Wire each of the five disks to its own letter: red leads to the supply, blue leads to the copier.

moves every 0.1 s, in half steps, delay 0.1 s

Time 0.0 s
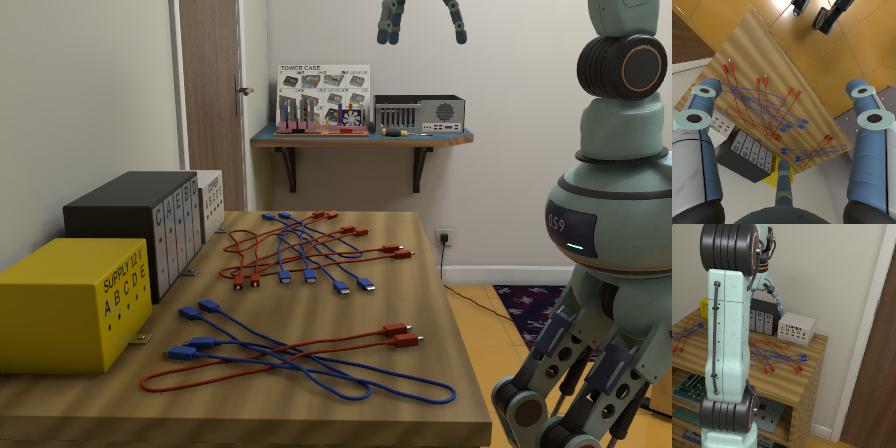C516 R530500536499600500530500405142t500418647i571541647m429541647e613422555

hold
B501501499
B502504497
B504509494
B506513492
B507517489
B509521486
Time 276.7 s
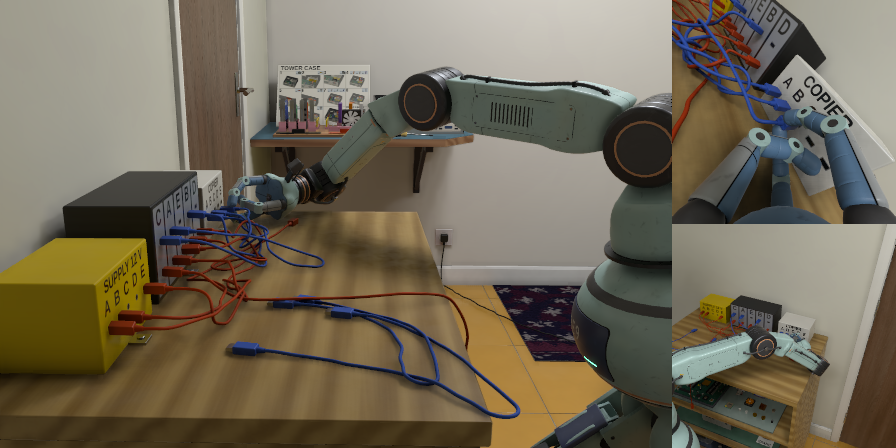C516 R448578549432505427428481566016t500528600i510502643m490500642e541528543

R493500502
R493500502500502500500
R494500500
R494500498500502500500
R494500498500502500500
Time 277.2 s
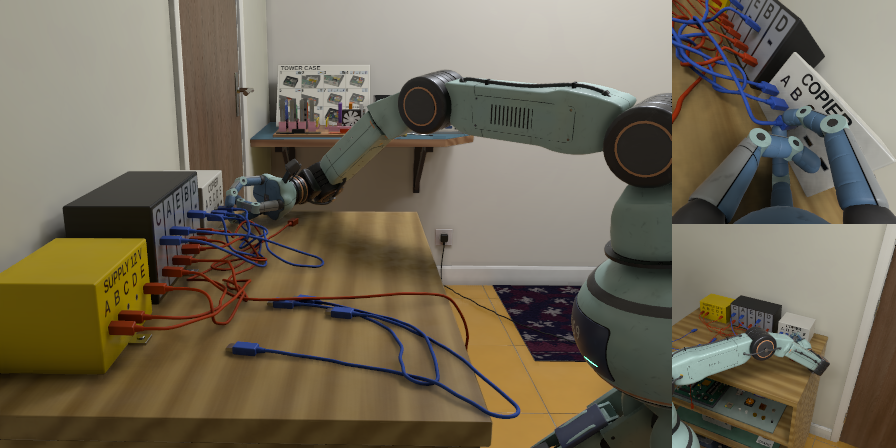C516 R446578550431505428428481567016t500528602i510501642m490499642e541529543

hold
hold
R492500499500502500500
R488502498500504500500
R490500498500504500500
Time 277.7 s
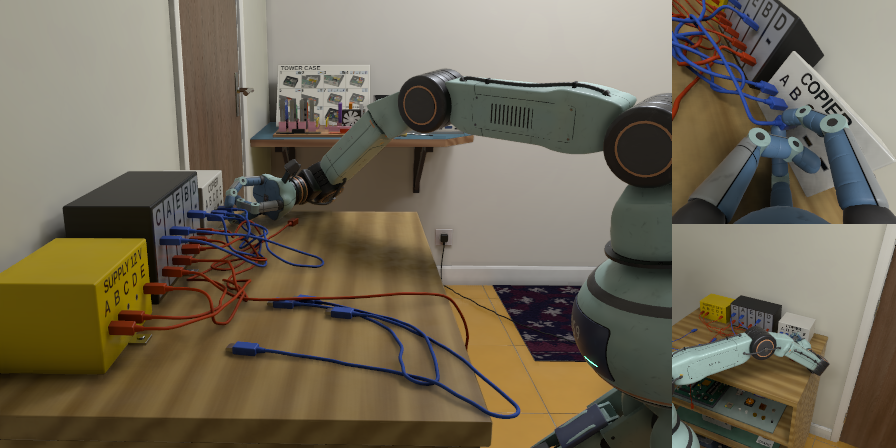C516 R446578550430505429429481568016t500528602i510500641m490498641e541528543

hold
hold
R494502498
hold
R490502498
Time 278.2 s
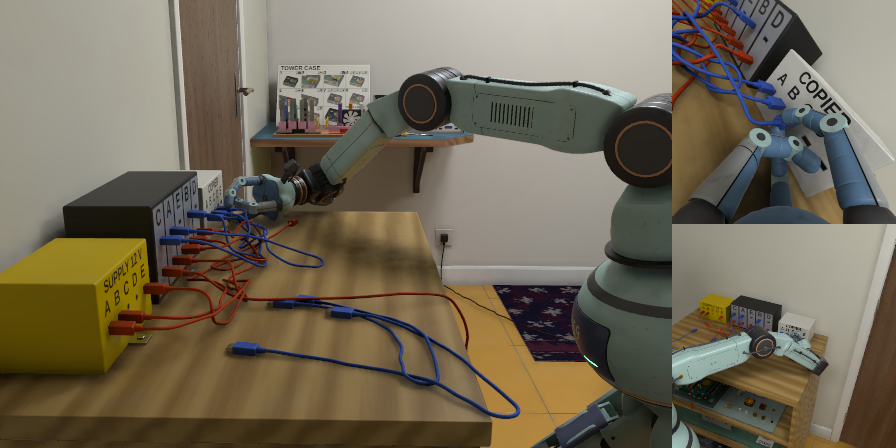C516 R445578550429505430430481569016t500528602i510499641m490497641e541528542

R486502497
hold
hold
hold
R488502498
R485502499
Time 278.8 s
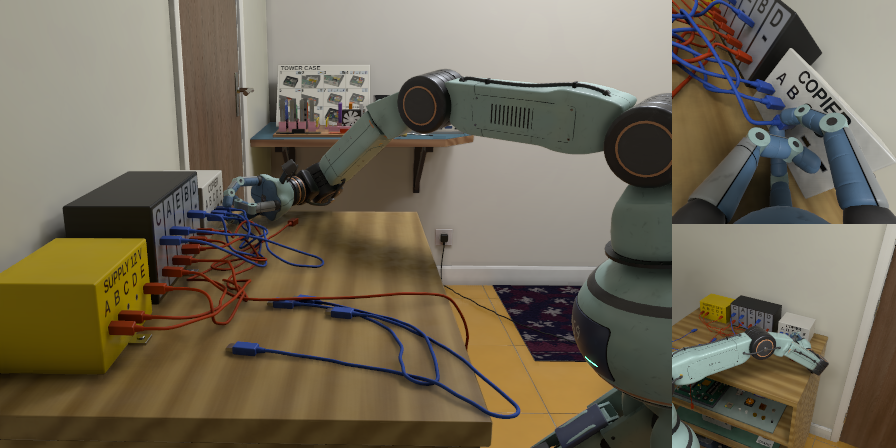C516 R445578550429505430430481569017t500528602i510498641m490496641e540528542

R486502497
hold
hold
hold
R488502498
R486502497
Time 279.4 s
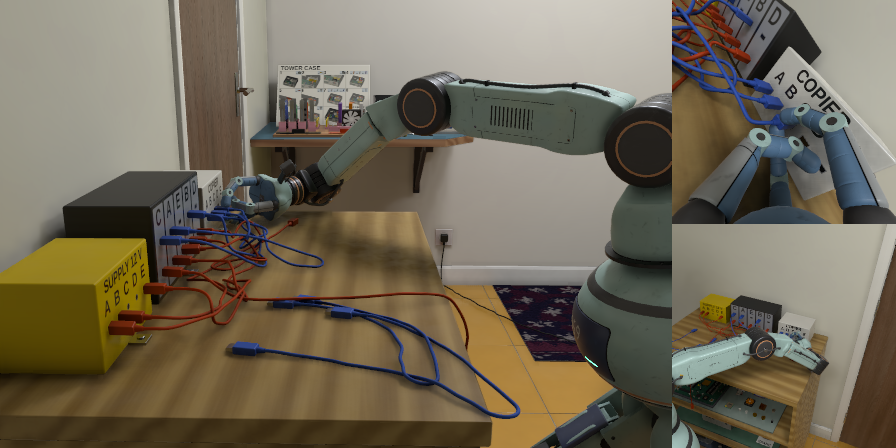C516 R444578550429505430430481569017t500528602i510497640m491495640e540529542

hold
hold
R495502496
R504502495
R506502496
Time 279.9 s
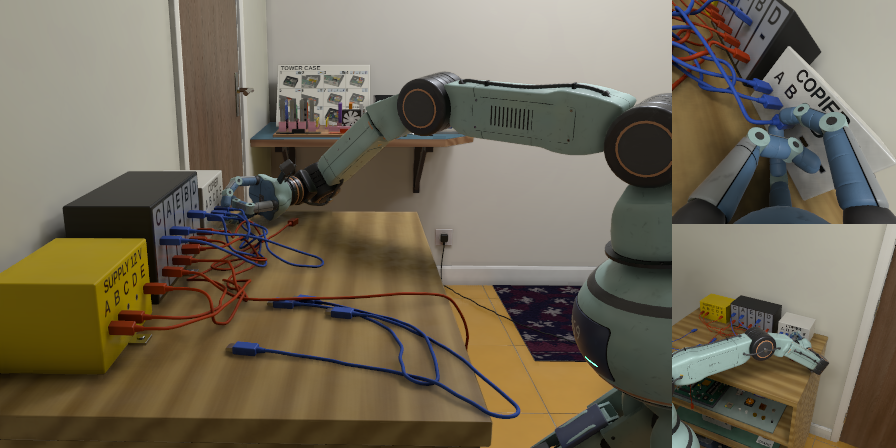C516 R444578550429505430430481569017t500528602i511497641m491495640e540530542

R506502496
R503502497
hold
hold
Rt500500499i501503499m497503500
Ri508504499m491505501
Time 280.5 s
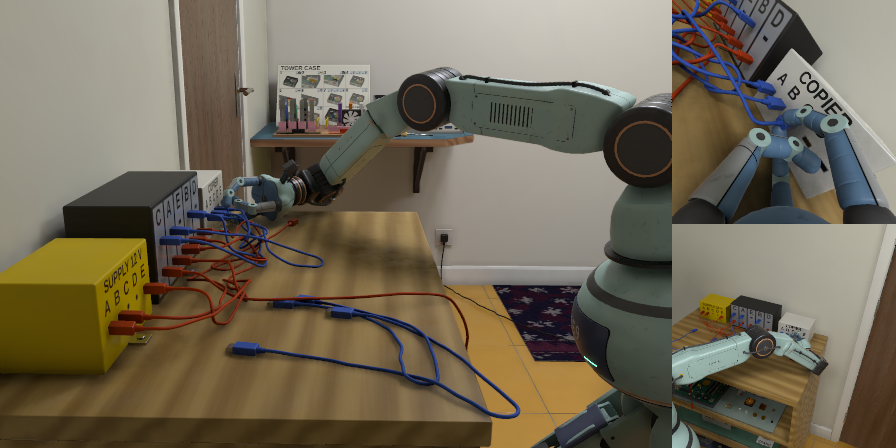C516 R445578549429505430430481569016t500528601i510501642m490499642e540527542

Rt500500501i508504499m492504499
Ri508504498m491504499
Ri508504501m489505501
Ri504503502m487506504
Ri502501502m485506506
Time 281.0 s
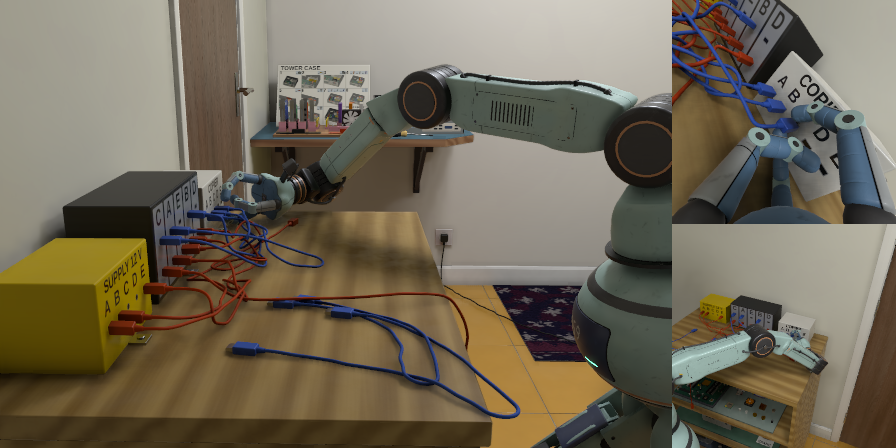C516 R445578549429506430430481569027t500528602i521507641m485503640e540526542

Rt500500498i499500501m487503505
Rm490500505
Rm493497503
Rm498493500
R501506503t500500501m503490496
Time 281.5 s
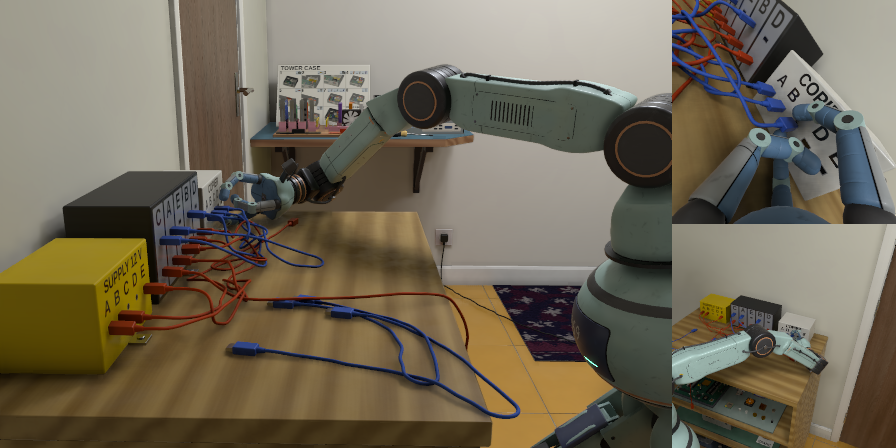C516 R445578549429506430430480569032t500528600i521507642m479505647e540526542

R503504503m503491495
R507500515498500499500t500500501m502493496
R513490527500502500500t500500501m500495498
R520462527500502500500t500500501
R523436519505500498500i499501502
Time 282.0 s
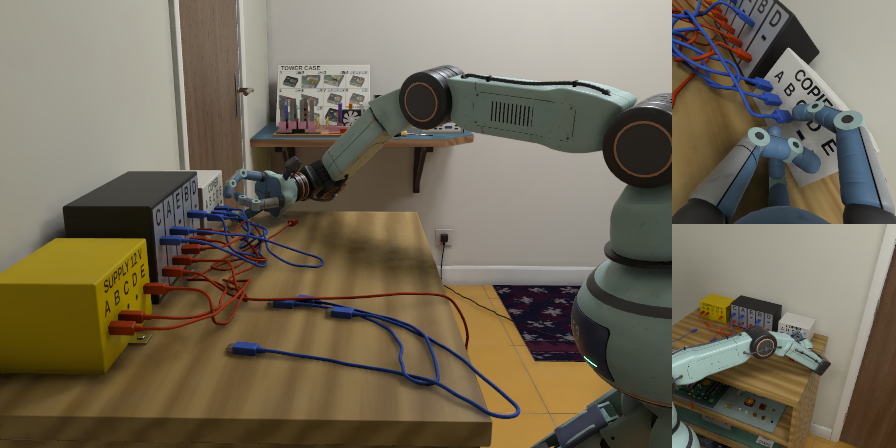C516 R447576553429506430431480569029t500528602i521507642m484495642e542527543

R516446508523494490500i497501503
R507472498543490482500i497501503
R502484494556488476500i497501502
R503484493561488474500
R503482493563488475500
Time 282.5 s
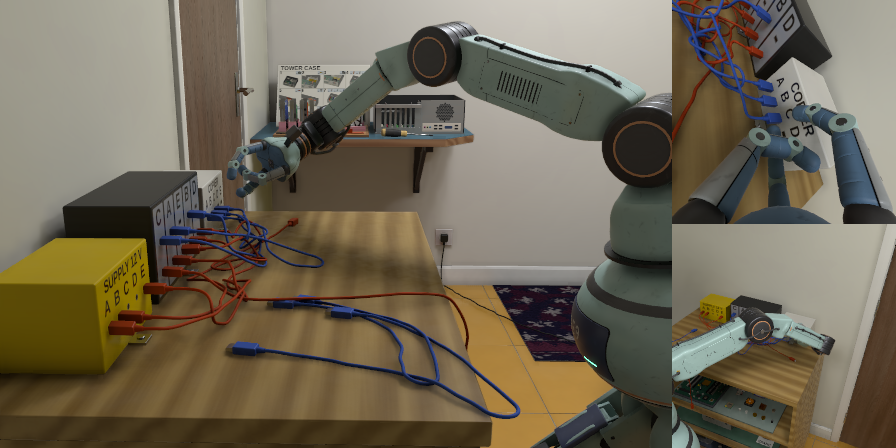C516 R450567554437540434423469555028t500528602i518509646m484495641e544508540

R505484491564486473500
R504484491564486473500
R504486491564488473500
R504486489564488473500
R502486488561488474500
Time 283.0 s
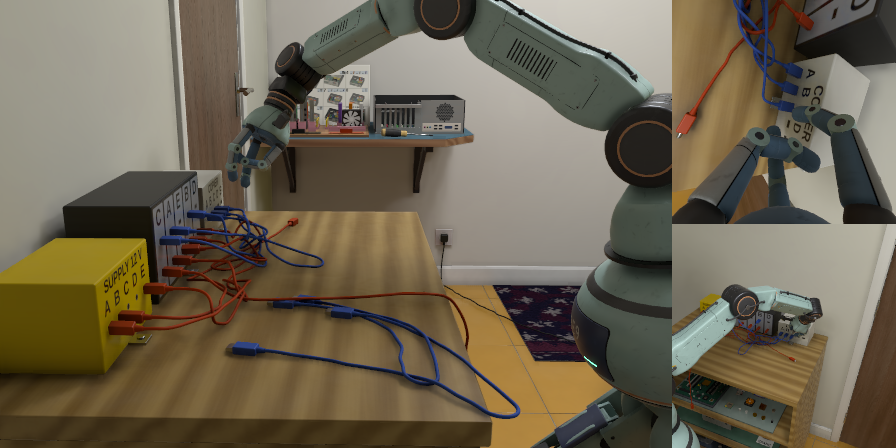C516 R452564553458584466410465524027t500528602i517509646m484495641e545489525

R502488488559488475500
R504492491549490478500t500500499
R502496494528494487500
R501500498510498495500t500500501
Rt500500501
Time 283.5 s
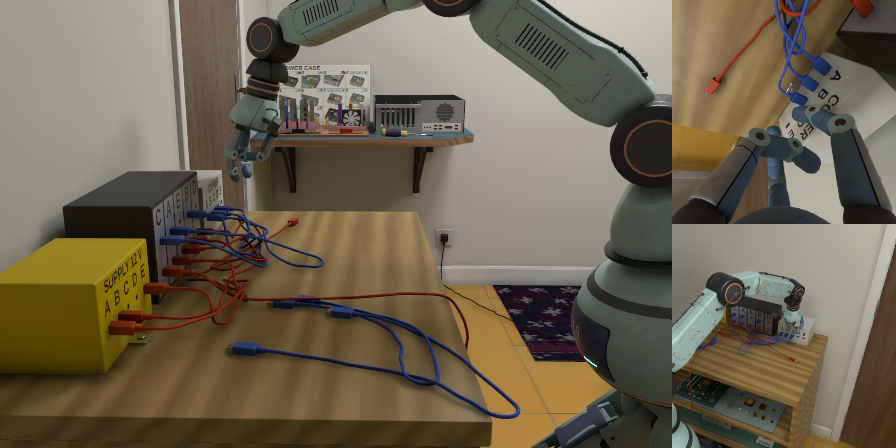C516 R453562552474597501403474504027t500528601i517509646m484495641e544481512

hold
hold
hold
R508504501498522499500
R516506504496542499500
R521508506495556496500t500500499
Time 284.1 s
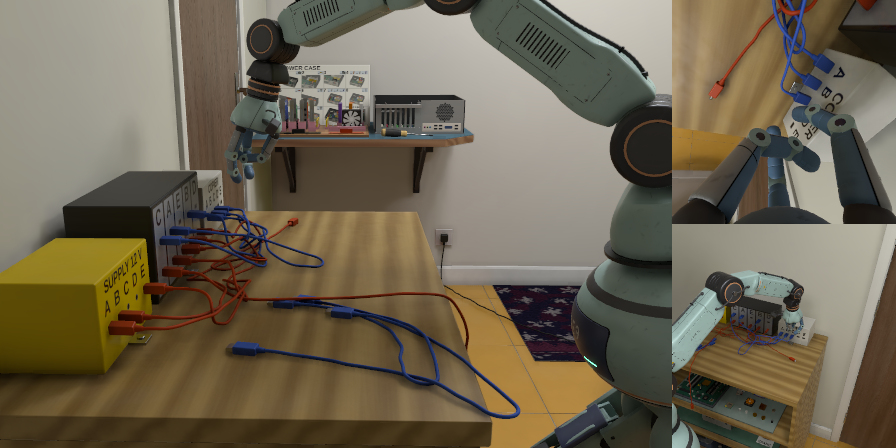C516 R454563552475597503404475515027t500528603i517509646m484495641e544480511

R523510507495562496500
R525510507495564496500
R525508507495566496500t500500501
R525510507495566496500
R525510507495568496500
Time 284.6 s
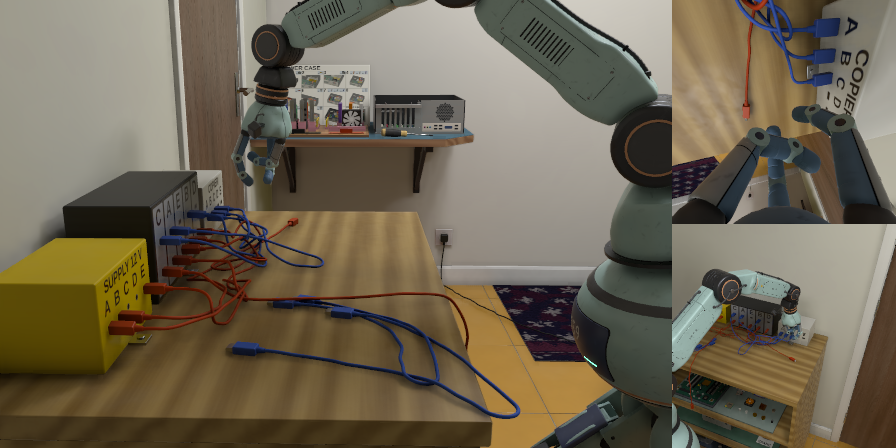C516 R461565554483598511429480567027t500528602i517509646m484495641e545478510

R523510507495566496500
R525510507495566496500
R525510507495568496500t500500499
R525510507495568496500
R524512509495566496500
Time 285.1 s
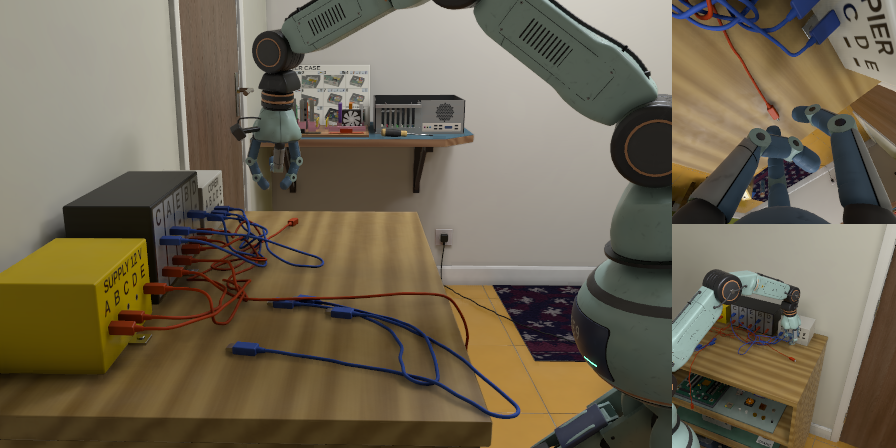C516 R468568556494599513483486598027t500528602i517509646m484495641e545478510

R524510509495564496500
R521508508495558496500t500500501
R517506506497548497500
R509506504499528497500
hold
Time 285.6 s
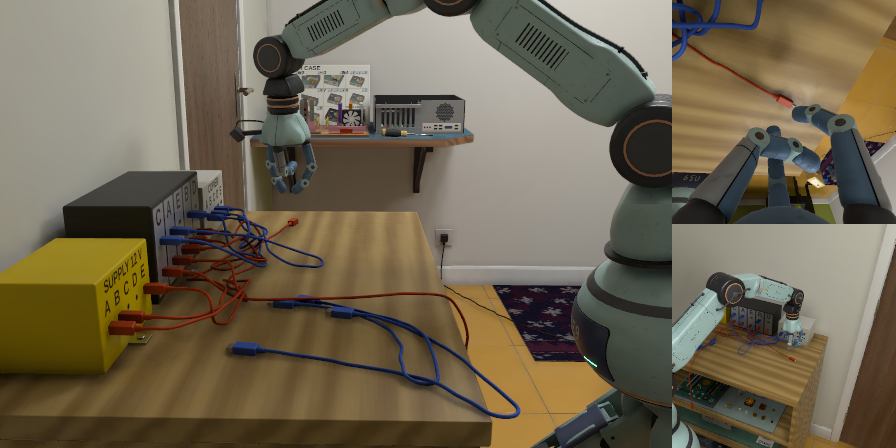C516 R474570558504599510534490593027t500529603i517509646m484495641e544481512

R501500498
Rt500500499
Ri501501501m499511505
Ri501501500m498514505
Ri501501500m498513504
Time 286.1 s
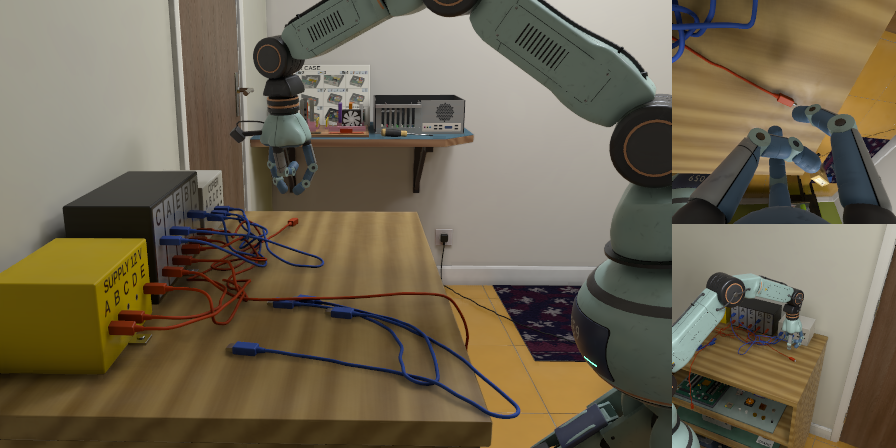C516 R474570558504599510535489593027t500528602i518510647m484500644e544481512

Rt500500501
Rm499503501
hold
Rm500501500
hold
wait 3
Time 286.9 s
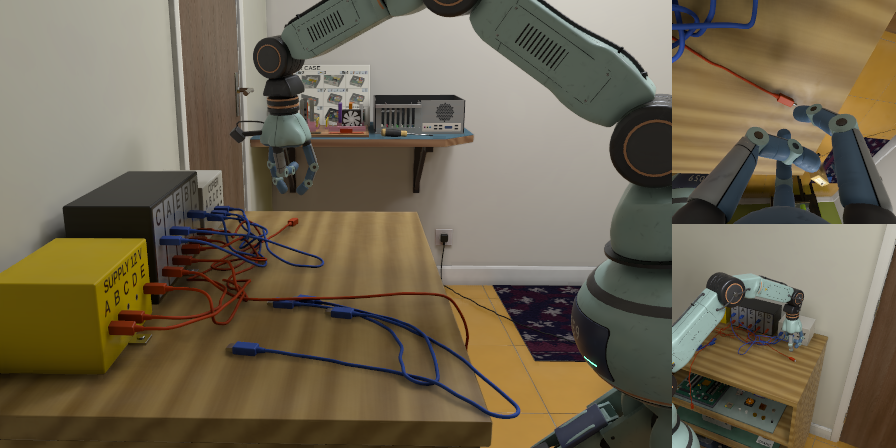C516 R474570558504599510535489593031t500529603i518510646m482510647e544481512

R500514500
R499532497
R498552495
R498562495499498502500
R500556496
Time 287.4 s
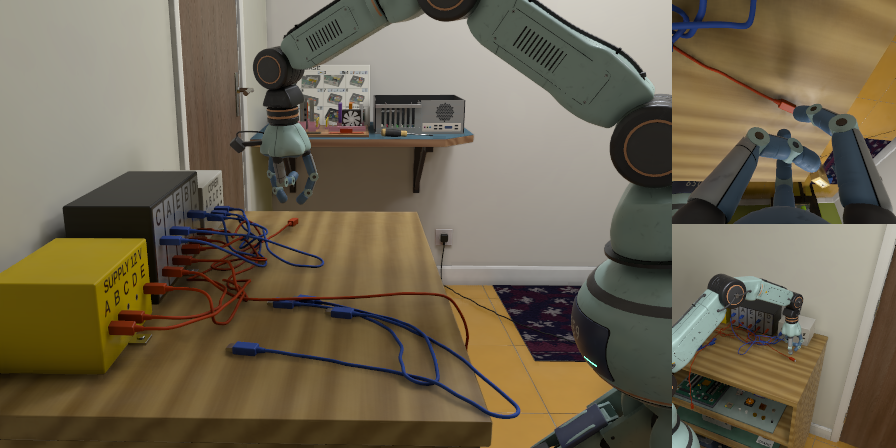C516 R474577558504599510535489593031t500529603i518510646m482510647e542483513

R499538497
R499522497
hold
hold
Rm499500500
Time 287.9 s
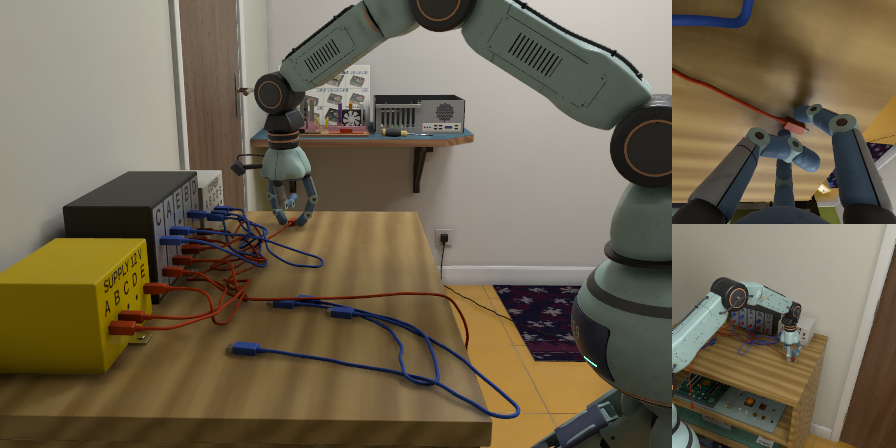C516 R474586557503599509534490593031t500529603i518511646m482510646e540486513

Ri500500501
R500498500m499500501
hold
R500498500
Rm501500500
Ri500500499m501500499
hold
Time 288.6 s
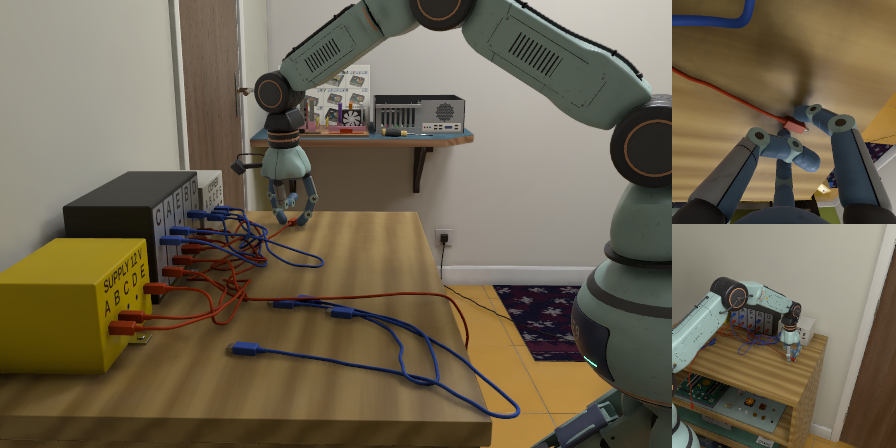C516 R474586557503600509534490593031t500529603i518511647m482511647e540486513

Ri491494500m508495501
Ri483490491m517490491
Ri483490491m517490491
Ri483491490m517491490
Ri481496489m519495489
Ri480499489m520498489
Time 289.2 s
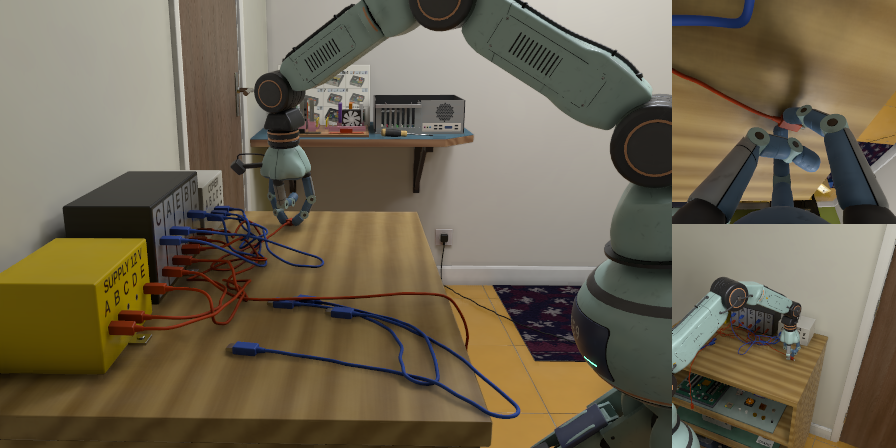C516 R474586557503600509534490593019t500528603i511500644m488502644e540486513

Ri480501489
hold
Rt500500498
Ri481499490
hold
hold
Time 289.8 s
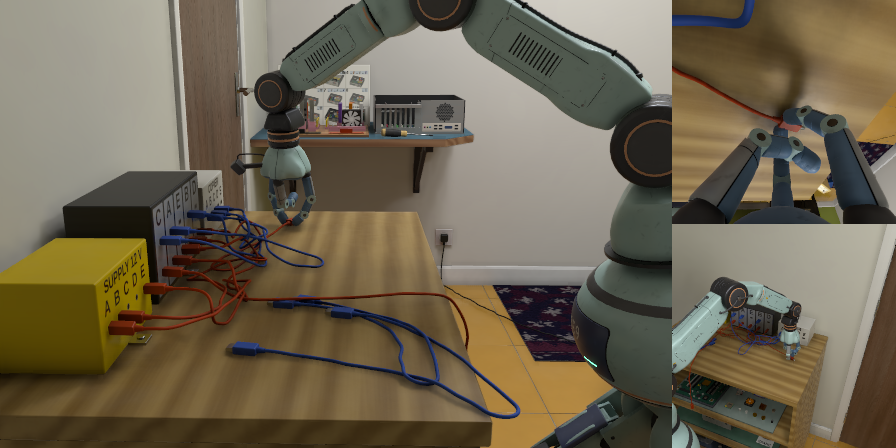C516 R474586557503600509534490593019t500528601i511501643m488502644e540486513

R516498498508504497500
R533494493513510494500
R550494481510522495500
R566496467503534497500
R571498459500540500500
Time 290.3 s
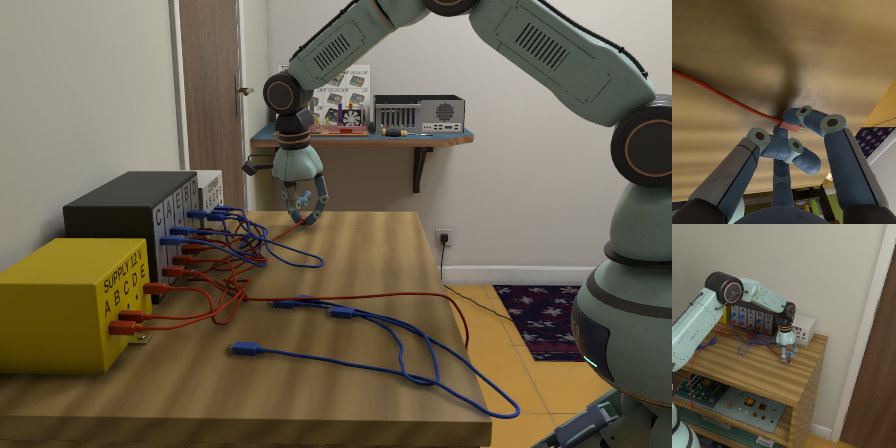C516 R482585554508599515545483588019t500528601i511501643m488502644e543481510

R570500452500540500500
R564500445501538498500
R558500439499534497500
R553500435499530497500
R547500432500530500500
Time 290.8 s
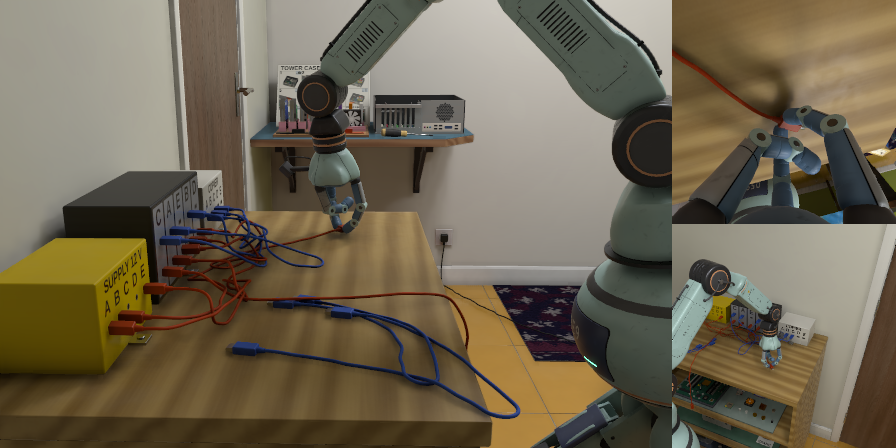C516 R500585539512599512573483567018t500528601i511501643m488502644e552469503

R547500428500530500500
R543500427499528497500
R537500424499524497500
R529500423498518499500
R524498419498514499500
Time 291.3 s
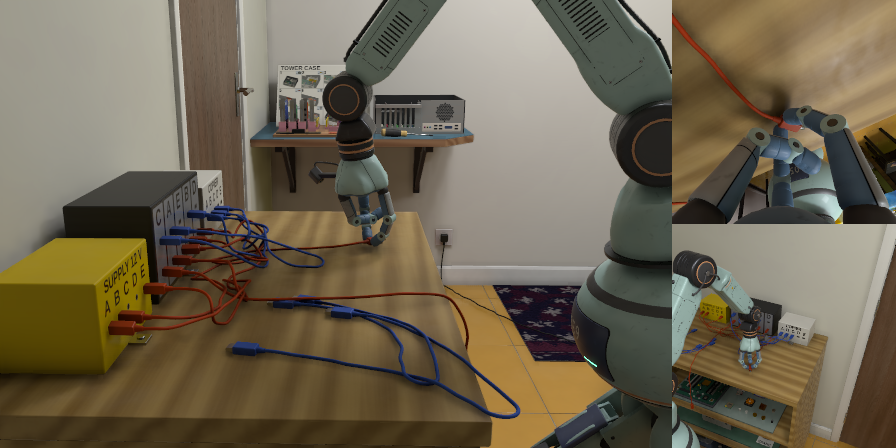C516 R512585519515598509587483546018t500528601i511501643m488502644e559462495

R521500416500514500500
R514500418500512500500
R508500417498510499500
R502498417
R498498422
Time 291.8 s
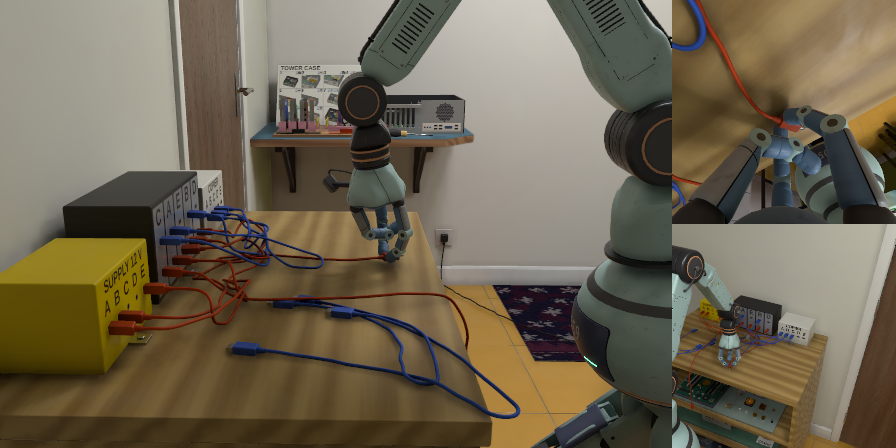C516 R516585496516598507592483536018t500528601i511501643m488502644e563458487

R496500438
R496500455
R498500478
R500500494
hold
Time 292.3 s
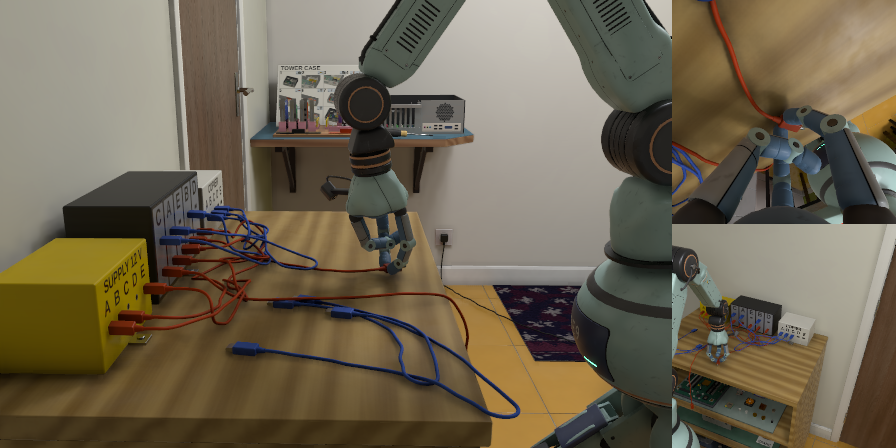C516 R515585484516598507592483536018t500528601i511501643m488502644e563458482

hold
R490490488500486500500
R480480475500470500500
R470474467500454500500
R466470466500442500500
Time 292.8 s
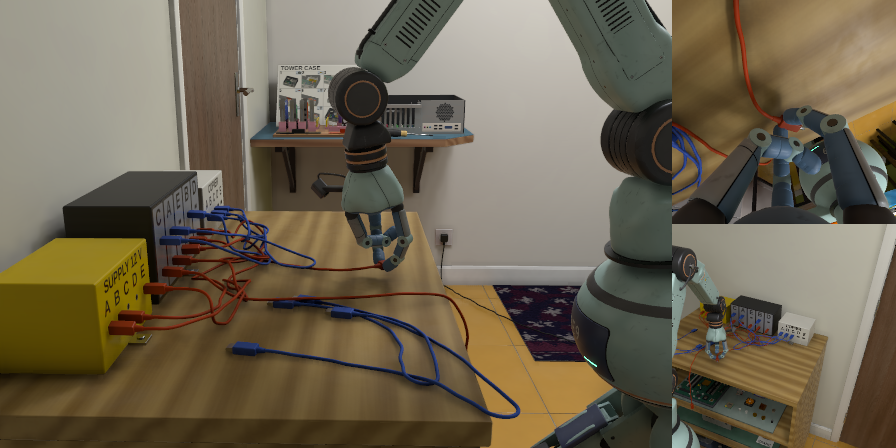C516 R512582480515598509585483550018t500528601i511501643m488502644e563458481

R472474472500434500500
R481482482498432499500
R484484485497430501500
R485484488499430502500
R485484488499430502500
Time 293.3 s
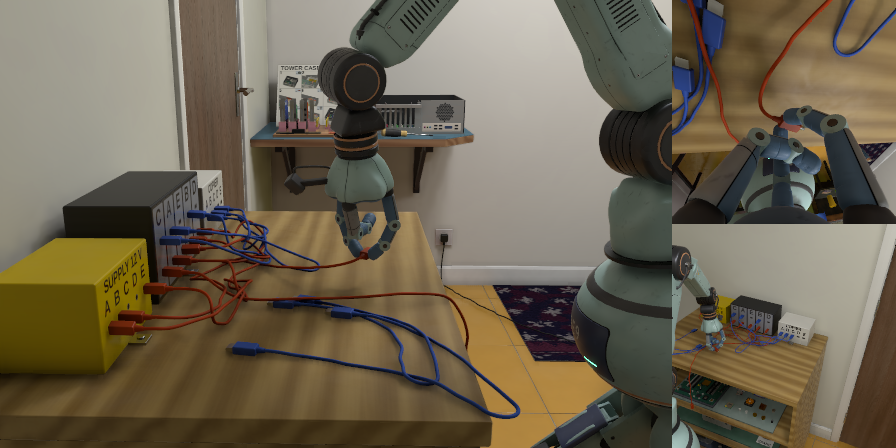C516 R506576474506599515538483591018t500528601i511502643m488502644e565457477

R485486488500430500500
R483486487500430500500
R483486487500432500500
R485488490499430502500
R485492490497430501500
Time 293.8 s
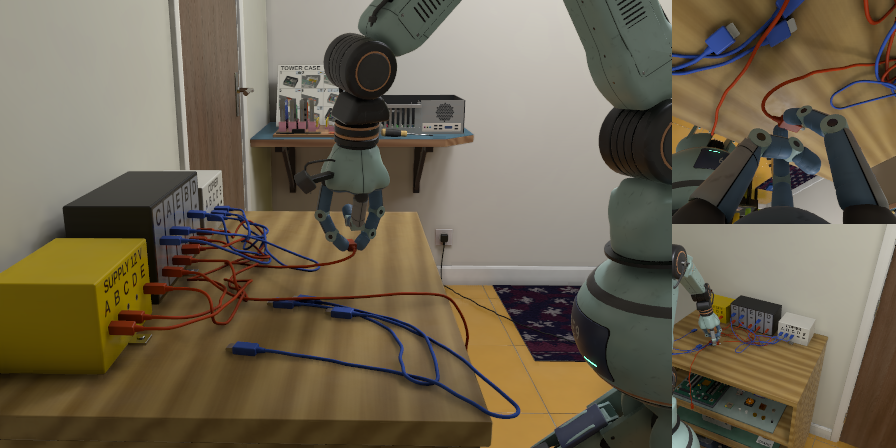C516 R501572471495599516473483595018t500528601i511502643m488502644e568455477

R485494490498430499500
R486494491500430500500
R486494491500430500500
R486496491500430500500
R486498492500430500500
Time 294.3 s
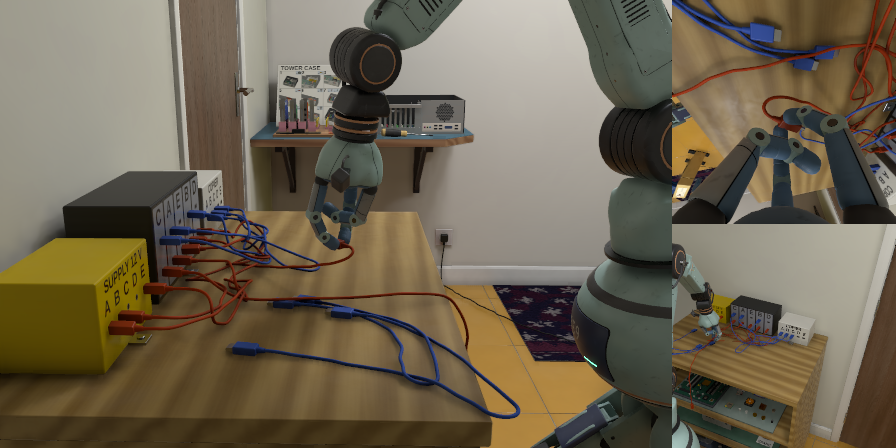C516 R497570468486599509420483558018t500528601i511502643m488502644e571454477

R485498490499428502500
R486500491499430502500
R486500491500430500500
R485502488500430500500
R483502487500430500500
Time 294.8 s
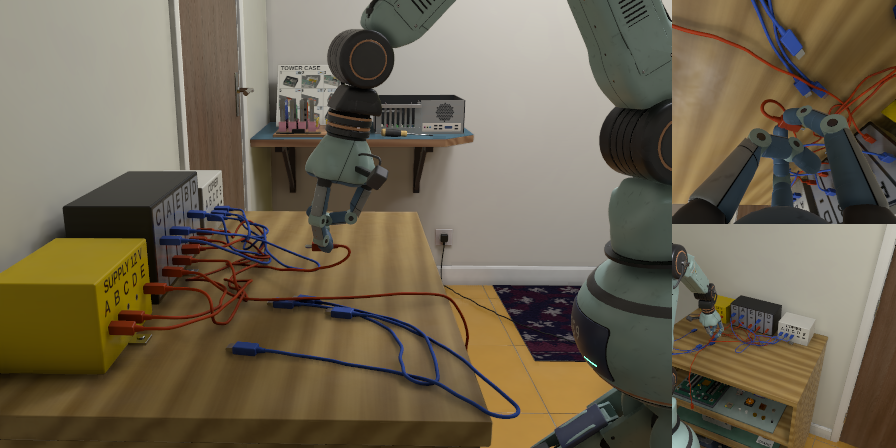C516 R493570465483598499402483496018t500528601i511501643m488502644e570454478

R483502487500428500500
R484504485500430500500
R485506484500430500500
R485504484498428499500
R485506484498430499500
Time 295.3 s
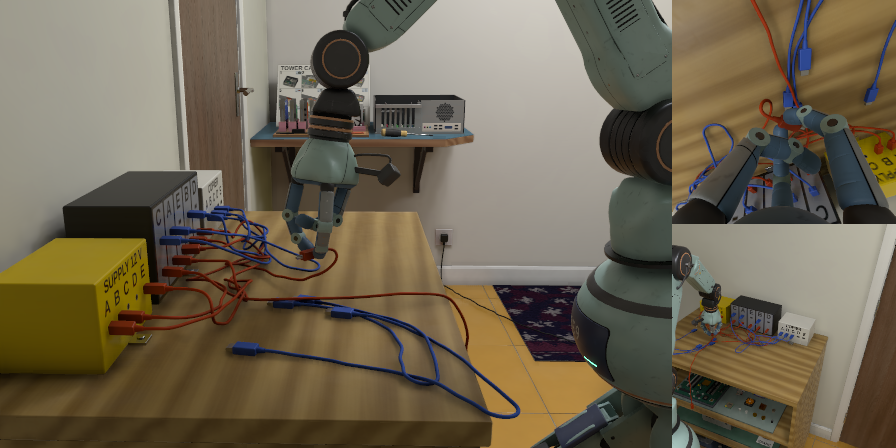C516 R489571460488599488426483435018t500528601i511501643m488502644e565457478

R485506484499430502500
R486508482499428502500
R486506480500430500500
R484508470500440500500
R482512459499452502500
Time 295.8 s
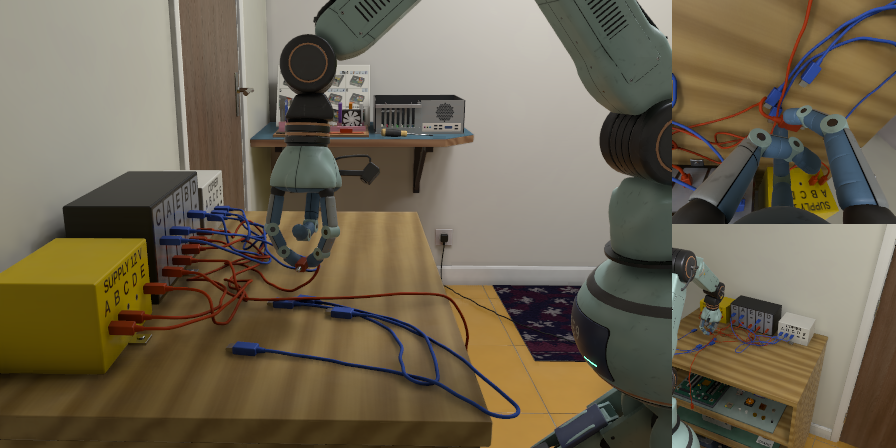C516 R485573455497598483481483403018t500528601i511501643m488502644e558461477

R478516440499468502500
R478516429500482500500
R483514438500490500500
R489510455500494500500
R494504476
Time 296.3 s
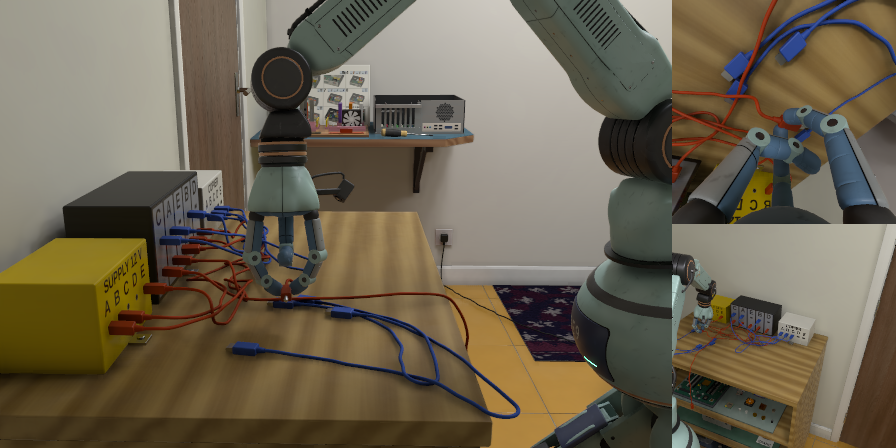C516 R480576439501599483504483402018t500528601i511501643m488502644e550468471

hold
R500500500
hold
R498500499499502502500
R487496495498514499500
R473492487498528499500
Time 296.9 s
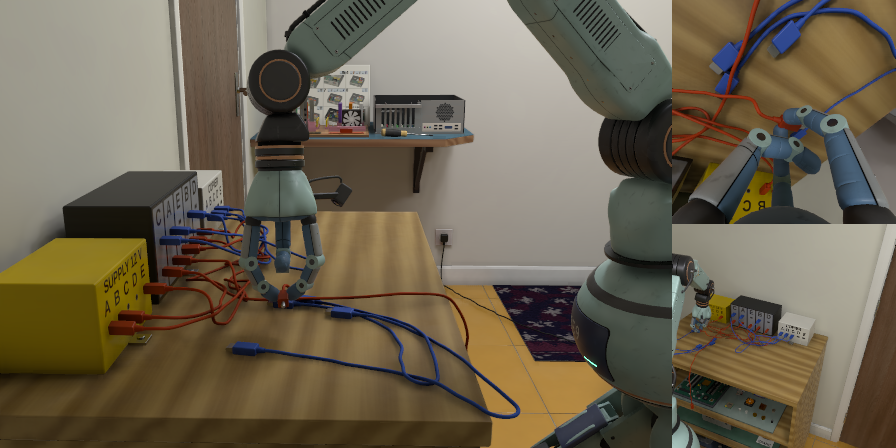C516 R479577437501598483504483402018t500528601i511501643m488502644e549469469

R456488481497544501500
R443486476497558501500
R436484476497564501500
R436484478497566501500
R447488486500564504500
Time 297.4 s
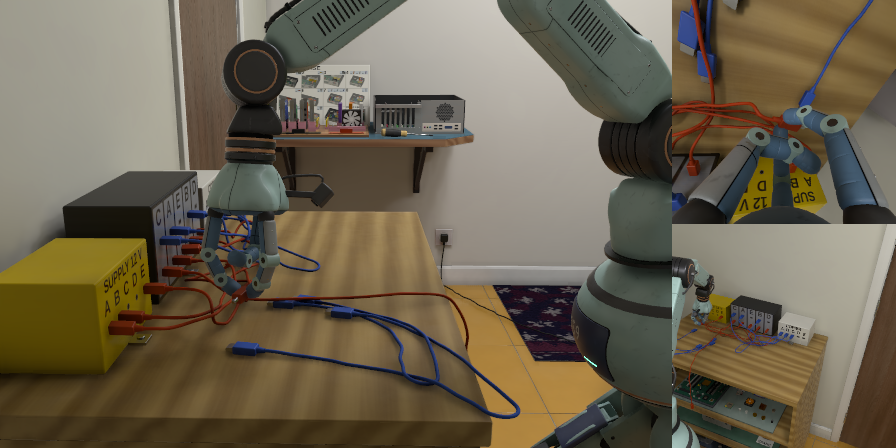C516 R466573432493598482461481410018t500528601i511501643m488502644e545474467

R459492495507562505500
R468494501509564505500
R474496505510564506500
R477496509513564505500
R477498510513564505500
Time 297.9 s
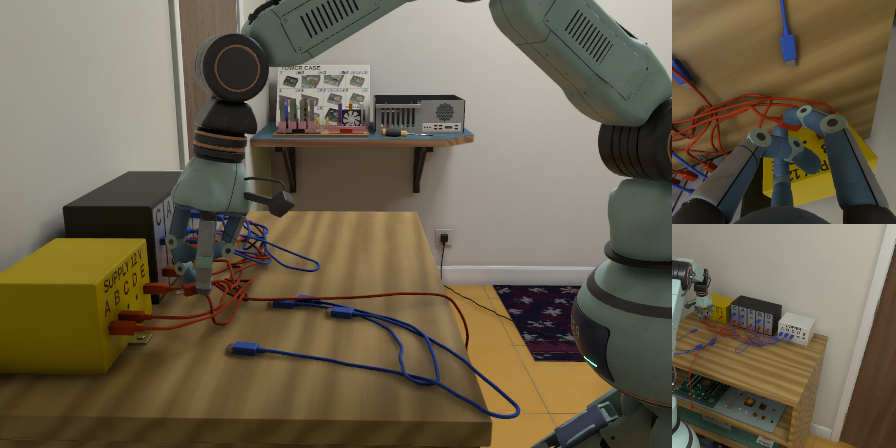C516 R455571431481598495417482447018t500528601i511501643m488502644e542478462

R477502509513564505500
R477506509513562505500
R477510509509550504500
R477516509506534502500
R478524507504518501500
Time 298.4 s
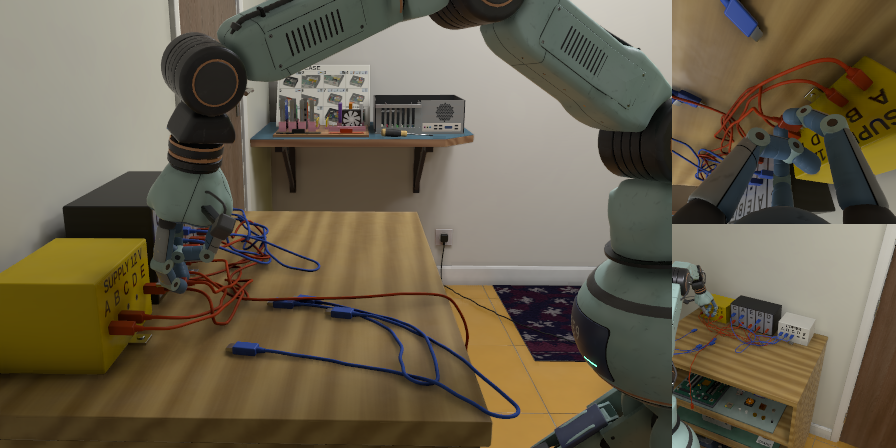C516 R449572434481597517402482497018t500528601i511501643m488502644e537488456

R481528504
R489518500
hold
hold
hold
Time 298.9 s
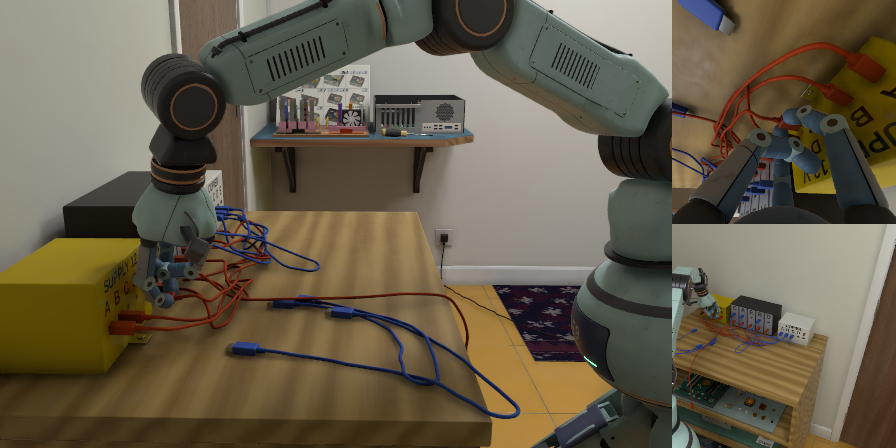C516 R445577435483596520402481504019t500528601i511501643m488502644e533495455

R496500500501502509500t500500501
R490500503502502516500
R491500501502500511500t500500501
R493500502500500504500
R491500501
